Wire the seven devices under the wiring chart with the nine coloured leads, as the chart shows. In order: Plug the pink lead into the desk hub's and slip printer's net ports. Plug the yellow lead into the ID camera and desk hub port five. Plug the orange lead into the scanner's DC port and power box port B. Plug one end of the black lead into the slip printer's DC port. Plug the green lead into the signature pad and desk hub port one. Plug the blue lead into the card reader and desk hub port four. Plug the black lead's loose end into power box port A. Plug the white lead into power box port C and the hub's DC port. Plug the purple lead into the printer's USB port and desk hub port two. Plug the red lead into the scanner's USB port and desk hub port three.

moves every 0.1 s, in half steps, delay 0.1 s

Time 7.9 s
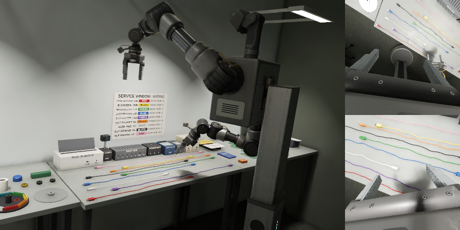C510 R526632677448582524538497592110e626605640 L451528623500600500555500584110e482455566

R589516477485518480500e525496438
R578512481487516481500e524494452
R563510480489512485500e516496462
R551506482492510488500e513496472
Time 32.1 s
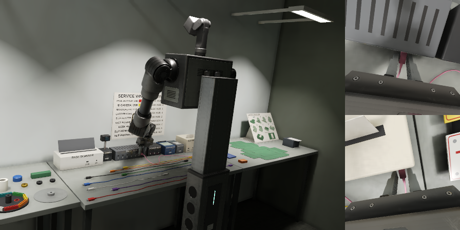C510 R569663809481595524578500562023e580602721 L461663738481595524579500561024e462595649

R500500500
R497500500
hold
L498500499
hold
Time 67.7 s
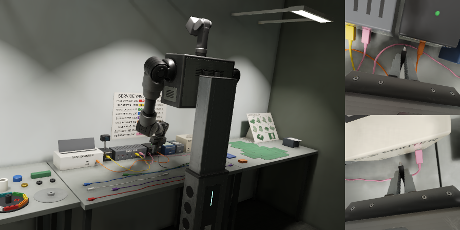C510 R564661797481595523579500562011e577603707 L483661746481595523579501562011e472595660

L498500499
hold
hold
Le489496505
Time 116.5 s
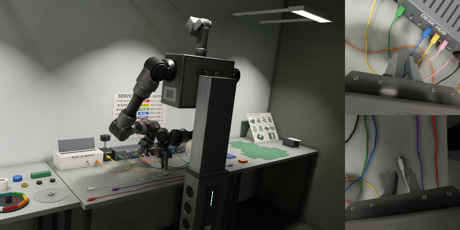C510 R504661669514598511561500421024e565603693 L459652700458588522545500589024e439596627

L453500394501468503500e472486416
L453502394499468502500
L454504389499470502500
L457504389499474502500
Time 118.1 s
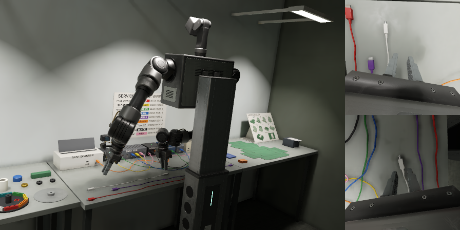C510 R503661669514598511561500421024e565603693 L421657617465592484457499590024e458579555

L463514419502470494500e646556567
L472518435502476494500e593544570
L485518458501484496500e545526547
L493510481e510508514
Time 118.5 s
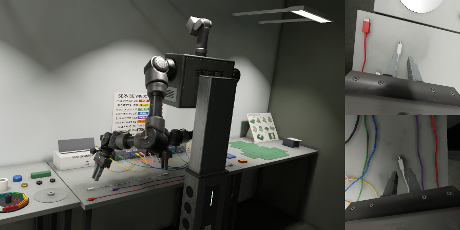C510 R504661669514598511561500421024e565603693 L414660601472594479439499579024e489591567

Le499500497
L501500498
hold
hold
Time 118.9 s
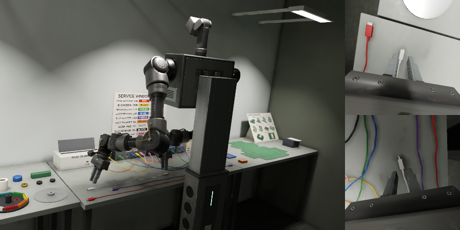C510 R504661669514598511561500421024e565603693 L413661598473594478437500577024e490592569

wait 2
R506514506501500498497 L499512497502498497497
R511530512502498497500 L498528496506498494500
R513540513 L498538499
R509540508 L500540500
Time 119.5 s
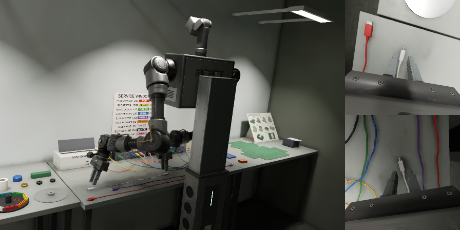C510 R505663670515598511561500421024e566603692 L413663598475595480436500577021e492594573

R505534503 L498532499
R501524498 L499524497e483496489
R500512500 Le488498492
hold
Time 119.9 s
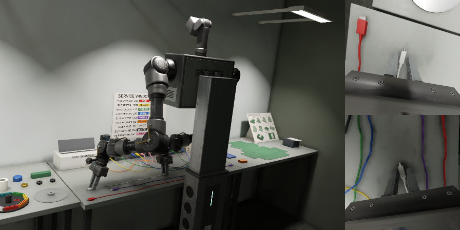C510 R506670671516598512562500421021e568603689 L412670598476595480436500577021e489593571

L502500501
hold
R500500500500500500479 L500500500500500500479
L500500500
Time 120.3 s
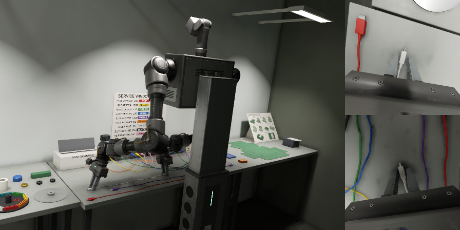C510 R506671671515598512562500421021e568604689 L412671598476595480436500577021e488593570

hold
hold
hold
hold
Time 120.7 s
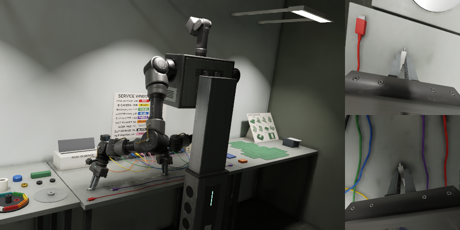C510 R506671671515598512562500421011e568604689 L412671598476595480436500577011e488593570

R499484502 L504482508
R496466507500498500500 L511464519
R494454520498492503500 L523450542498500503500
R494452534497484505500 L531446565495500504500
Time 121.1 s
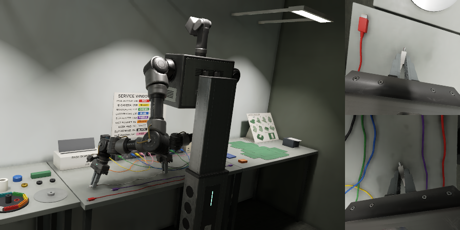C510 R505666672515598512563500422011e567604691 L414666600476595480436499577011e490593571

R494458544497478505500 L537448581495500504500
R493464546496472502500 L542458591497500505500
R494474549496468502500 L544466595498502503500
R494478552496468502500 L545470598496504502500e402506531
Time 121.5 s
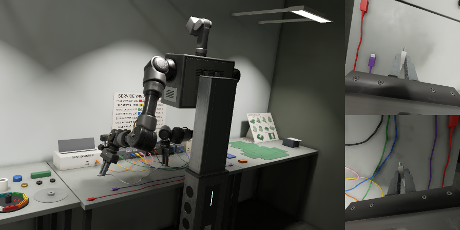C510 R504658680510599511575500434011e570604699 L422656617471593477436499577011e475588562

R497482554496468502500 L546472603496512502500e427520555
R499482552496468502500 L547474606498524503500
R499486552496468502500 L547478606499532502500
R497488551499468502500 L545482605499536502500
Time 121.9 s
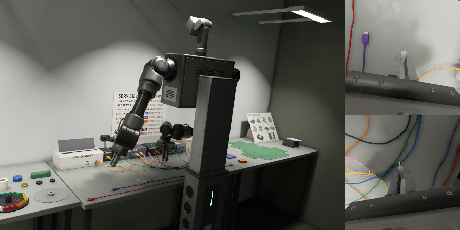C510 R503654691506599510588500452011e574604703 L431651637467592479445500584011e457590570

R496490553499468502500 L543484601499538502500
R497492554497470501500 L540488597500538500500
R497492554497470501500 L540490595500540500500
R496494555499468502500 L538490591500540500500
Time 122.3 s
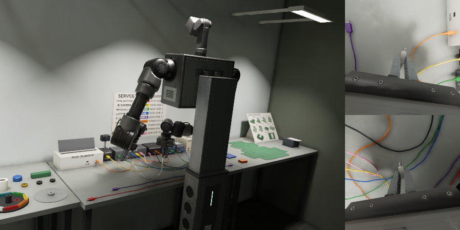C510 R503653702503600509596499473011e577604703 L440648656461591487469500595011e450595585

R496494555500468500500 L536492587501540498500
R496496555500468500500 L533494583501540498500
R496496555500468500500 L533494580501540498500
R498498557502468501500 L534496578501538498500
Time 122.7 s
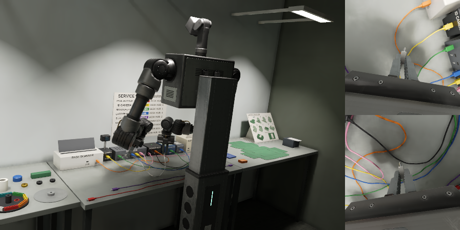C510 R502652713501600509600500495011e578604703 L447647673459591499497500600011e449599599

R497500558503468499500 L534498578501538496500
R497502558503468499500 L532498577501540496500
R497502558503468499500 L530498573499540497500
R497502558503468502500 L528500572499538497500
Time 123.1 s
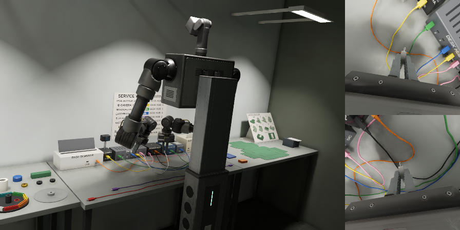C510 R501652725499600510598500518011e578604703 L453646689462592510524500597011e451601610

R496504560503468502500 L528504572501538496500
R496506560504468501500 L528504572501540496500
R495510562506468502500 L528506570498540496500
R495512562505468503500 L526506568498538496500
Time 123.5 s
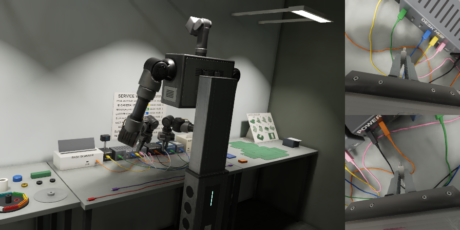C510 R500653737496599511592500540011e576604703 L459647704468593519550499587011e453601621

R496514563505470503500 L525510570498538496500
R494518566505470503500 L523512569498540496500
R491526567507478504500 L521518565496536495500
R492534562507486504500 L517522560498530496500
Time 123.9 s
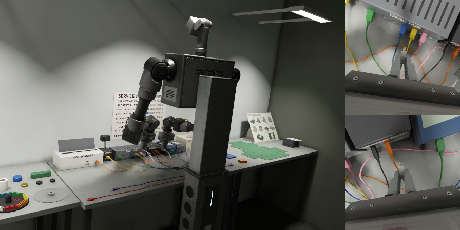C510 R499656750491599513581500558011e573603705 L464649718476594524571500570011e456601631

R493536546505494503500 L512528547498520496500
R493530529 L505528532
R495518511 L500520517e484490523
Le489494512
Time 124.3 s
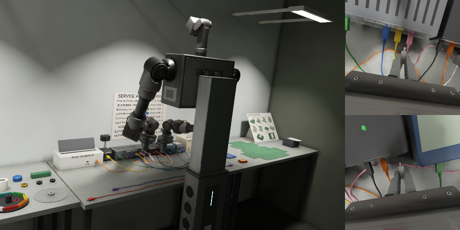C510 R498663758488598515579500562011e571602710 L466655727481595525579500562011e455599641

hold
hold
hold
R496500507
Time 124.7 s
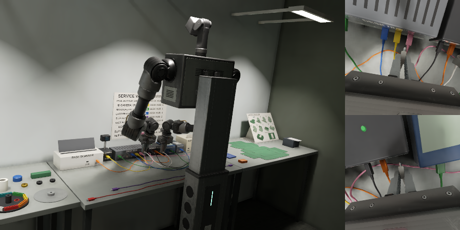C510 R497663758488598515579500562011e570602710 L466655727481595525579499562011e454598642

R491500513
R489500512
R492500509
R492500509
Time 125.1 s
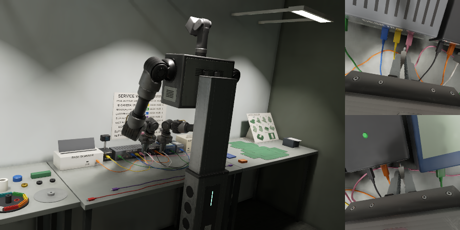C510 R496663760488598515579500562011e569601712 L466655727481595525579499562011e454598642

R492498512
R491500513
R490500515
R489500517
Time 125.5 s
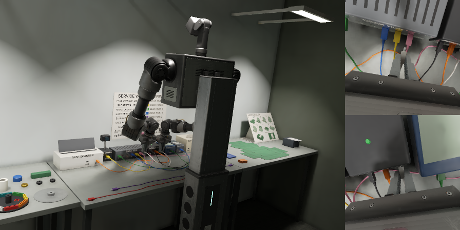C510 R495663762489598515579500562011e567600713 L466655727481595525579499562011e454598642

R488500518
hold
hold
R493500510
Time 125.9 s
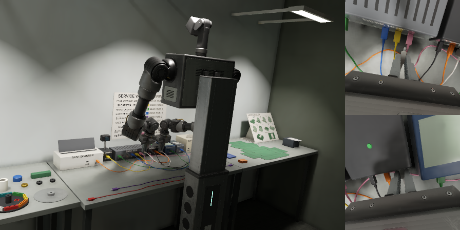C510 R494663763489598514579500562011e565599714 L466655727481595525579499562011e454598642

hold
hold
R498500503
R501500498
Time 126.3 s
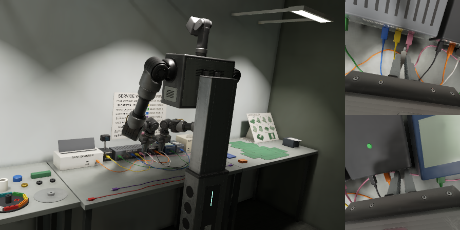C510 R494663763489598514579500562011e565599714 L466655726481595525579499562011e454598642

R502500497
hold
hold
R501500498500500500510
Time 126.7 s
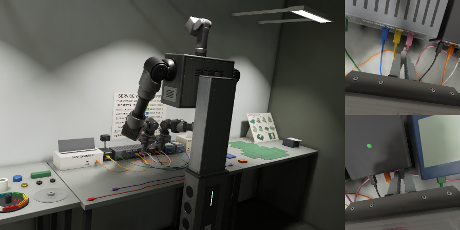C510 R494663763488598515579500562011e566600714 L466655727481595525579499562011e454598642

R500500500500500500508
hold
hold
hold
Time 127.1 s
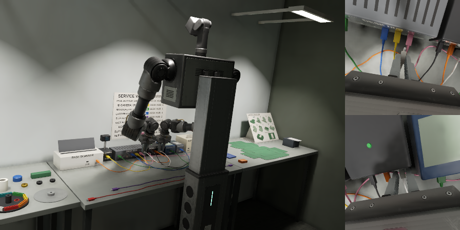C510 R494663763488598515579500562019e566600714 L466655727481595525579499562011e454598642

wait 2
R512484496
R527468489502500501500
R554462484505508503500
R579466479508516506500
